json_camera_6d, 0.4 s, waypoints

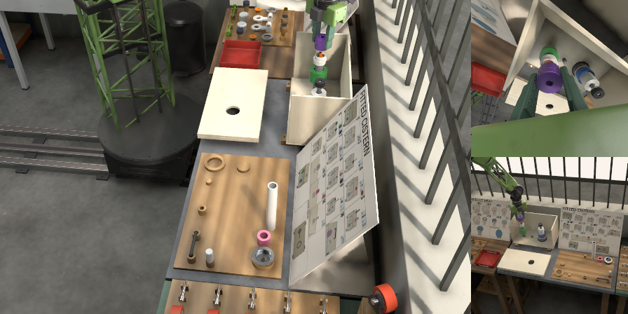R 251 -328 1477, 2 70 71, 61 55 -57, 39. Base. Camera 1819, -2 -70 -71
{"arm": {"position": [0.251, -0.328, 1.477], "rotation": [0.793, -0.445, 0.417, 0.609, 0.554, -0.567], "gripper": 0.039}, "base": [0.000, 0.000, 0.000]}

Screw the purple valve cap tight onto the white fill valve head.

{"arm": {"position": [0.251, -0.320, 1.486], "rotation": [0.792, -0.445, 0.417, 0.610, 0.553, -0.568], "gripper": 0.033}, "base": [0.000, 0.000, 0.000]}
